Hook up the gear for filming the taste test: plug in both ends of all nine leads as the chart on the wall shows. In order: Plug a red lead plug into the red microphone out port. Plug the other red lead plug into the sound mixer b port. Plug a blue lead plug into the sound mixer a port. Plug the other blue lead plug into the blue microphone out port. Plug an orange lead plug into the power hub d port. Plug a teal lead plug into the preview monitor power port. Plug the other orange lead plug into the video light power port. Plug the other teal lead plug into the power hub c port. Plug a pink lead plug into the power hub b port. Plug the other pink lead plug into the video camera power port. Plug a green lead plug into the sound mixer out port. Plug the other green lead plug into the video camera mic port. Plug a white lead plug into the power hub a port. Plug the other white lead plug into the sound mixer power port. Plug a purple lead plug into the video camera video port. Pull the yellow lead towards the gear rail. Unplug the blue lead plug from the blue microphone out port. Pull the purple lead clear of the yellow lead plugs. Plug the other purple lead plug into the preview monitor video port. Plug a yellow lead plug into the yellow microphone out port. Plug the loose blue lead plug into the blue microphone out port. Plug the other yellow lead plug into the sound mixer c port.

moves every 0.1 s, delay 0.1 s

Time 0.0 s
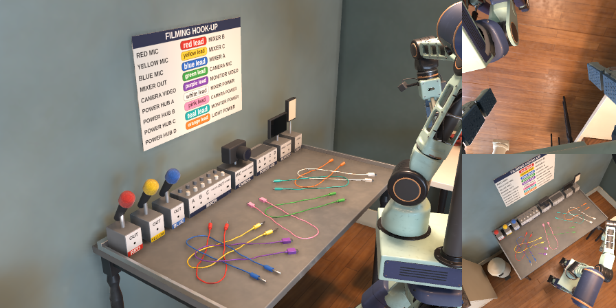C523 R668642610519597483527511596138e653568535

hold
B501500495
B504499483
B509497467
B513495452
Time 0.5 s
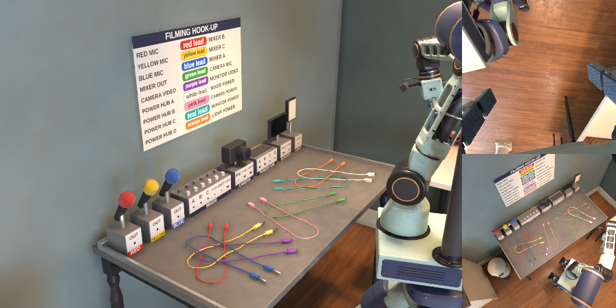C523 R670642609518597483532511594138e651568535

B516494440
B517494433
B517493432
B517493434
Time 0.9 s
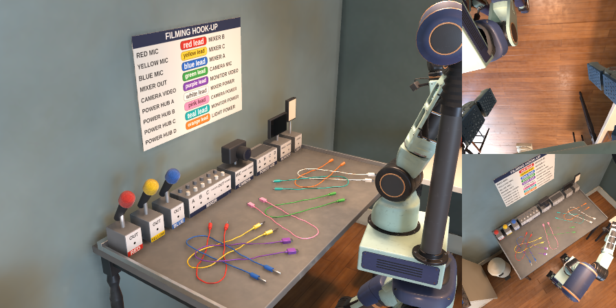C523 R676642605514597479549511586138e644568535

B515494441
B512496452
B508497467
B504499484
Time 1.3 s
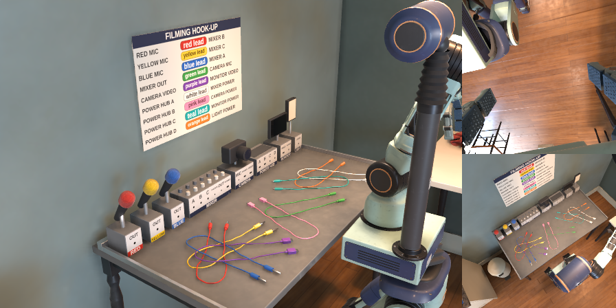C523 R680642601511597477561511578138e638568537

hold
hold
hold
hold
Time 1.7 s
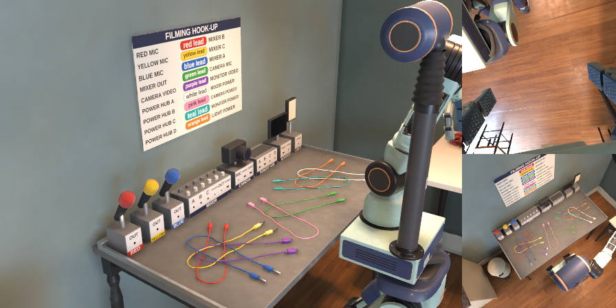C523 R681642601511597477562511578138e638568537

hold
R493502503499500500460
R484505506498501500460
R470510512497502499460
R458514515498503498460
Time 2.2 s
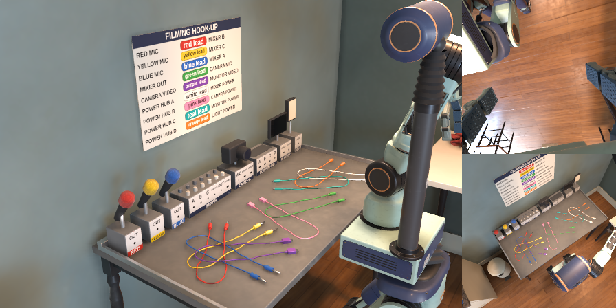C523 R676643603511596475563513577124e636567540

R449517518499504498460
R445518517501504499460
R442519517503505499460e498499507
R442519514504505499460e500499506
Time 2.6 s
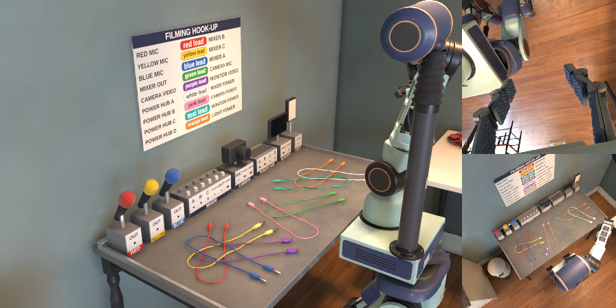C523 R653651611513596474567511573067e632565545

R442519513505506499472e497499506
R442519512506506500500
R441519510508506500500
R442519508509507500500
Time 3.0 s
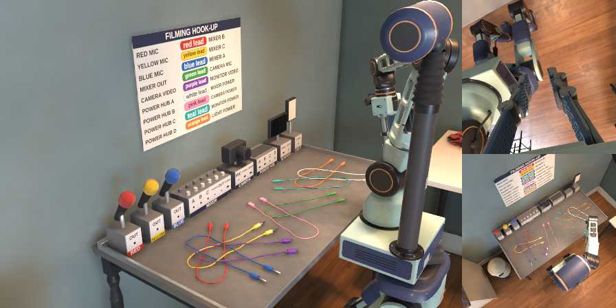C523 R628659616514597480573504568032e629564548

R442519506508507501500
R442519506508507501500
R441519505509507501500
R441519503509507502500
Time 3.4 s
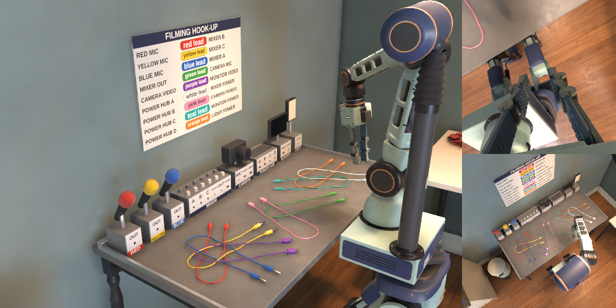C523 R603668619514599490580495560032e623563553

R442519502509507503500
R441520502509507503500
R442519501508507504500
R440520500508507505500
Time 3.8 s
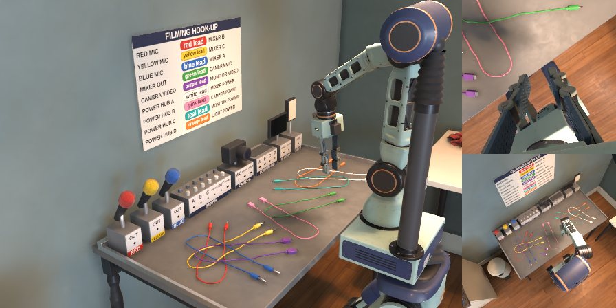C523 R578676620512599501586489550032e613563559

R441520498508507505500
R442519497508507505500
R442518497508508506500
R442519497508508507500
